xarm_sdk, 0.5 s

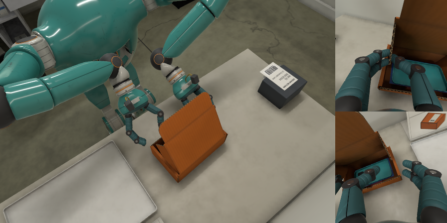R 525 -97 136, 79 -7 -61, -24 -95 -21, 48, tips 0 -33 146, 12 32 147, -12 32 146. L 576 90 109, 89 6 -46, 11 -99 8, 0, tips 0 5 145, 12 -8 146, -12 -10 146. Base. Camera 814 -232 794, -42 29 -86, 64 77 -5
right.set_servo_cartesian([525.1, -96.9, 136.2, -161.2, -49.7, -28.9])
right.set_gripper_position(325)
right.move_thumb(0.0, -33.0, 145.9)
right.move_index(11.5, 32.3, 146.7)
right.move_middle(-11.5, 32.4, 146.4)
left.set_servo_cartesian([576.1, 89.6, 109.1, 170.6, -62.2, 14.6])
left.set_gripper_position(0)
left.move_thumb(0.0, 5.0, 144.8)
left.move_index(11.5, -8.1, 145.8)
left.move_middle(-11.5, -9.9, 145.7)
base.move(0.0, 0.0, 0.0)

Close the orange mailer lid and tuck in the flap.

right.set_servo_cartesian([521.8, -97.1, 194.8, -150.3, -33.8, -48.0])
right.set_gripper_position(328)
right.move_thumb(0.0, -33.2, 145.9)
right.move_index(11.5, 31.8, 146.3)
right.move_middle(-11.5, 32.0, 146.3)
left.set_servo_cartesian([576.8, 89.9, 106.1, 171.1, -61.6, 14.0])
left.move_thumb(0.0, -16.2, 132.7)
left.move_index(11.5, 10.8, 136.9)
left.move_middle(-11.5, 9.4, 136.2)
base.move(0.0, 0.1, 0.0)
